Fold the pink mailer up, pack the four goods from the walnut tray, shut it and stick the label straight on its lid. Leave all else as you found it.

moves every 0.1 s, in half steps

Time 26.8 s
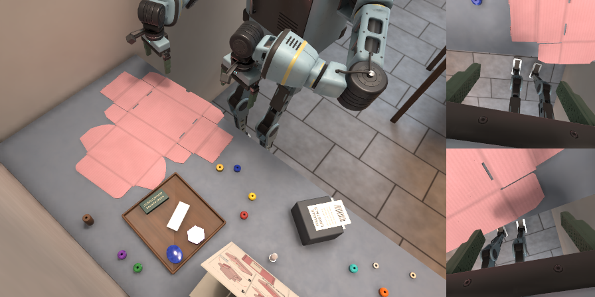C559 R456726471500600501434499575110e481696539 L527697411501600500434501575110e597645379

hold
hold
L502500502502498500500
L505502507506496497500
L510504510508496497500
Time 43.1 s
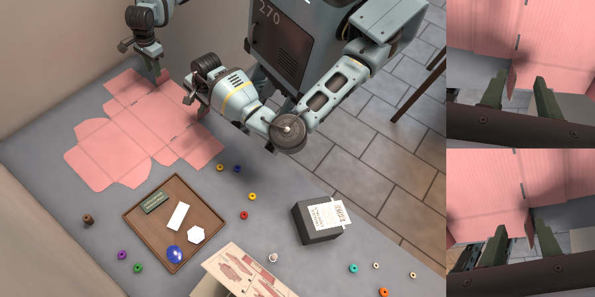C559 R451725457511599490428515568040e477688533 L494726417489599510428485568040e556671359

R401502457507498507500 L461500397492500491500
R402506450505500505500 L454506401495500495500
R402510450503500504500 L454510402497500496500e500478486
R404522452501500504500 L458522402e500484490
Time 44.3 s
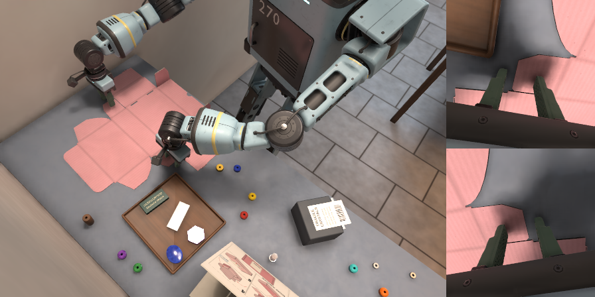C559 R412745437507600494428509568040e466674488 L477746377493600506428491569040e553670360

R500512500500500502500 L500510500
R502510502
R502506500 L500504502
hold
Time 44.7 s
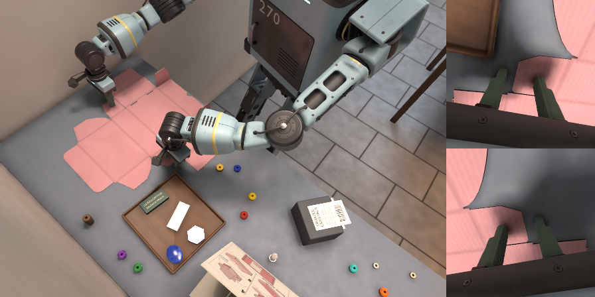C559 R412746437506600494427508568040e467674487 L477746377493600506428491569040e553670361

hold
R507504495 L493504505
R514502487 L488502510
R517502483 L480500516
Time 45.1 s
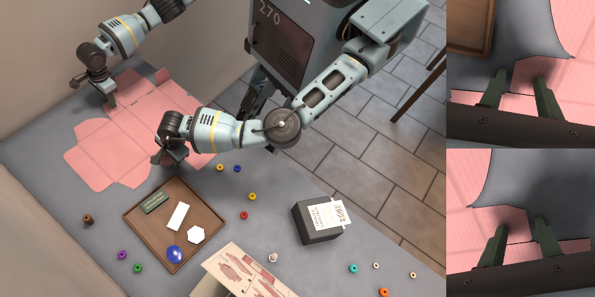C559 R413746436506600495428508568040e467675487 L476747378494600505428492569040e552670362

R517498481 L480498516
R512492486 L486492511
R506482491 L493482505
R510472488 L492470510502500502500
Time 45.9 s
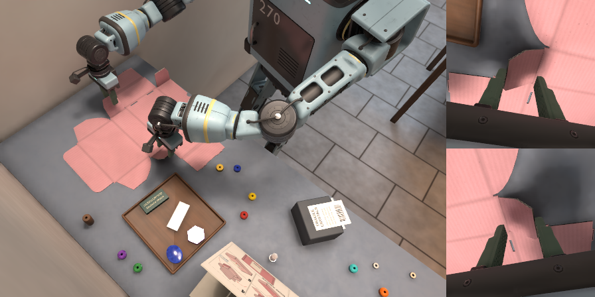C559 R418734431505600495428507569041e467676491 L470735382495600505427493568041e548666364

R543476458487498486500 L457472544512500512500
R549488453485498482500 L452488549515500518500
R552504450482498481500 L448504552520500519500
R550524452480500477500 L452524549522502520500
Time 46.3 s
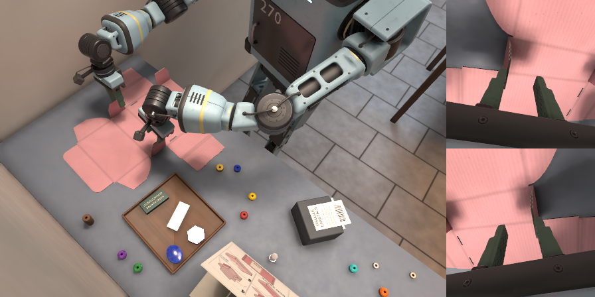C559 R428728421516598484429522567039e468676489 L460728391483597515429477567039e544664368

R545540457477500474500 L455542545522500522500e503532516
R533558468477500474500 L467560534524500522500
R521550472475500476500 L468548524523500524500
R511520480479500485500 L480522512516500522500
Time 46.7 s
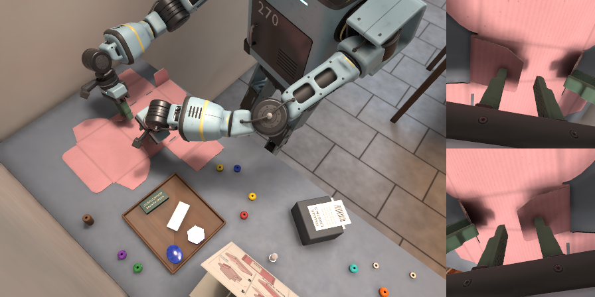C559 R434738415532590471434543562040e471681486 L453738397470591529434458562040e545672372

R511526494486500488500 L495526509513500514500
R506522499 L501520504507500507500
R500508500500500498500 L500508500
R495484505507500507500 L505486495493500493500
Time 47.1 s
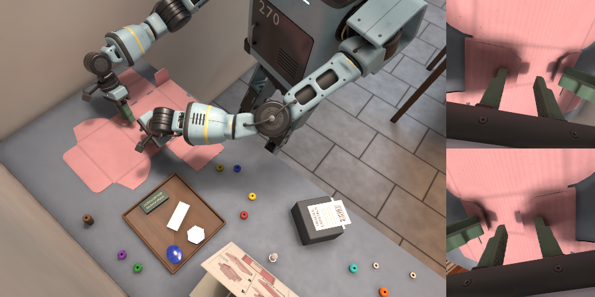C559 R435740414536587466437549560040e472680484 L453741398464587534437451560040e547675373

R490464514515500516500 L514466489485498484500
R479444528523500524500 L527442479477500476500
R471434542527500528500 L542432472472500470500
R466440559527500526500 L561438467475500472500e503452457
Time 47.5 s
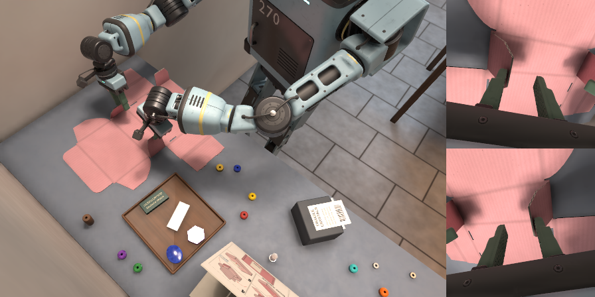C559 R430727421518597482430526566040e469679490 L460728394481597517430474566040e545666368

R465458577522500522500 L579456466479500475500
R469476589517500515500 L592474469485500482500
R475488586510500508500 L590488478490500488500
R485496555505500503500 L558496486495500493500
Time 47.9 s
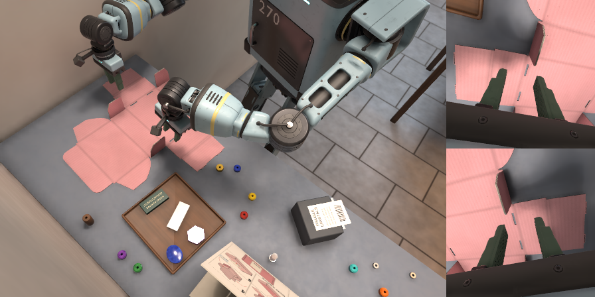C559 R423722439508599492428511568040e466678502 L478722388491599507428489568040e553662356

R495500519 L522500496
hold
hold
L500502500
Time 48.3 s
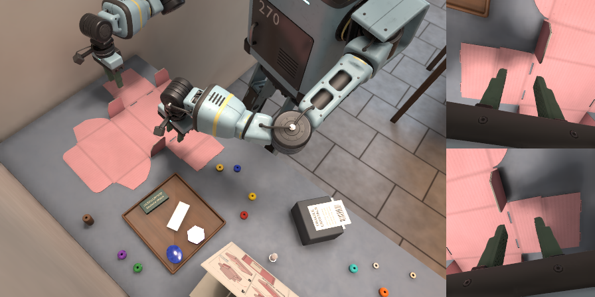C559 R423722440508599492428511568040e466678504 L479722388492599507428489568040e554663354

hold
hold
R500504500 L500504500
hold
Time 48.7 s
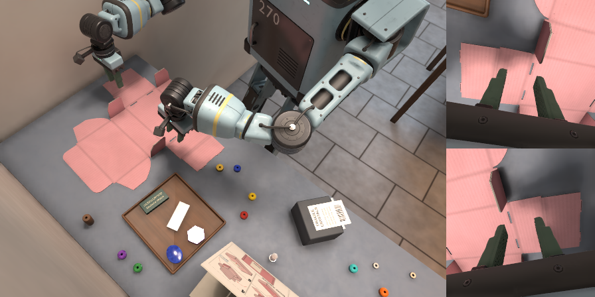C559 R423722440508599492428511568040e466678504 L479723388492599507428489568040e554663354

R502502500 L500502502
hold
hold
R491510540503500504540 L541510493497500496540
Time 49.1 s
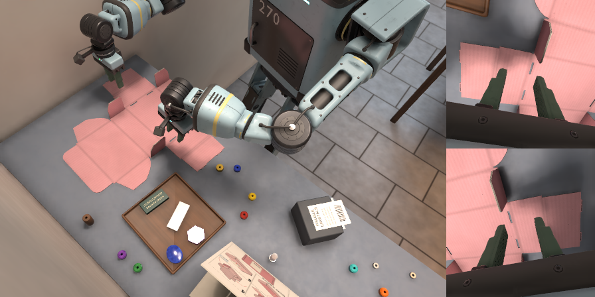C559 R423722440508599492428511568040e466679504 L479723388492599507428489568040e554663354

R484522580505500505540 L581522486495500495540
R486536592505500505540 L593536488495500495540
R490548583505500503529 L584548493495500497529e555518468
R494566570502500502500 L569566498
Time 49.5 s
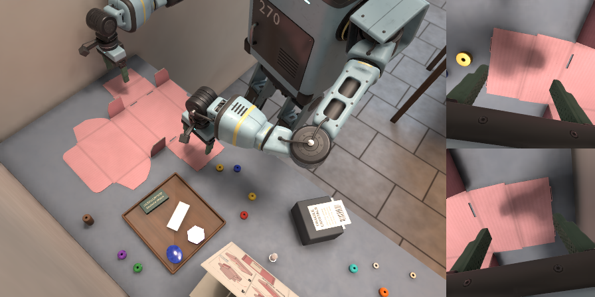C559 R420731459504600496427506569090e468681518 L499732386495600503427494569090e566667346

R497576553 L551574501500500498500
R501568530 L529568501
R500552510 L510552500
R500532498 L500532500
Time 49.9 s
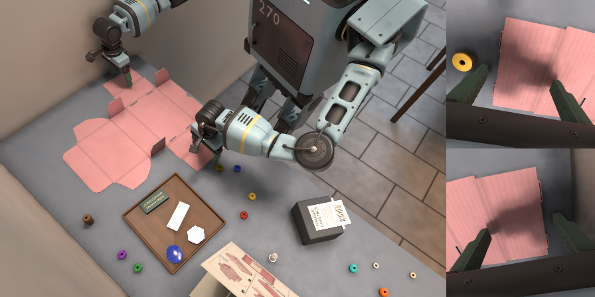C559 R420745465504600496427506568090e471685522 L504745386496600503428495569090e572673347

R500518498 L498518500
R500510500 L498510500
R502510502 L500510500
hold
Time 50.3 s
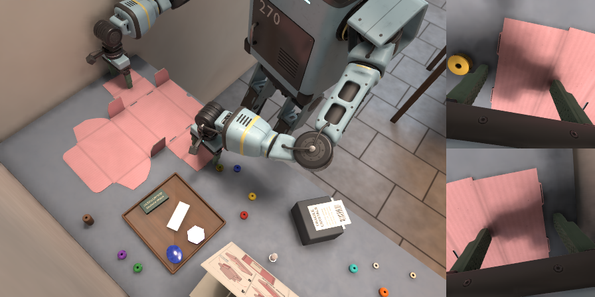C559 R420746465503600496427505568090e472685522 L504746386496600503427495569090e572674348

hold
R509508494 L493506505
R514504489 L486504511
R521502482 L478500514
